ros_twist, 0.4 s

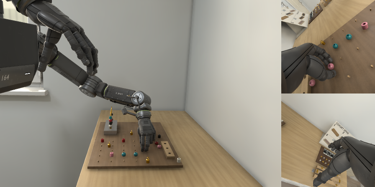R 434 -309 377, 0 0 -100, 100 0 0, 81, tips 13 -10 103, 18 89 104, 3 90 105, -11 90 102, -24 88 86. L 556 129 24, 0 0 -100, -34 94 0, 21, tips 13 -23 104, 20 -56 106, 5 -57 105, -8 -34 55, -18 -32 50. Base. Camera 608 -711 416, -8 98 -20, 100 9 3

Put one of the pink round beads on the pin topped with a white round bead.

right_twist: {linear: {x: 0.000, y: 0.000, z: 0.000}, angular: {x: 0.00, y: 0.00, z: 0.00}}
right_gripper: {position: 0.081}
right_thumb: {thumb_x: 0.000, thumb_y: 0.000, thumb_z: 0.000}
right_index: {index_x: 0.000, index_y: 0.000, index_z: 0.000}
right_middle: {middle_x: 0.000, middle_y: 0.000, middle_z: 0.000}
right_ring: {ring_x: 0.000, ring_y: 0.000, ring_z: 0.000}
right_little: {little_x: 0.000, little_y: 0.000, little_z: 0.000}
left_twist: {linear: {x: 0.000, y: 0.000, z: 0.000}, angular: {x: 0.00, y: 0.00, z: 0.00}}
left_gripper: {position: 0.008}
left_thumb: {thumb_x: 0.000, thumb_y: -0.009, thumb_z: 0.000}
left_index: {index_x: 0.000, index_y: 0.015, index_z: 0.001}
left_middle: {middle_x: 0.000, middle_y: 0.008, middle_z: 0.000}
left_ring: {ring_x: 0.000, ring_y: 0.000, ring_z: 0.000}
left_little: {little_x: 0.000, little_y: 0.000, little_z: 0.000}
cmd_vel: {linear: {x: 0.000, y: 0.000}, angular: {z: 0.000}}
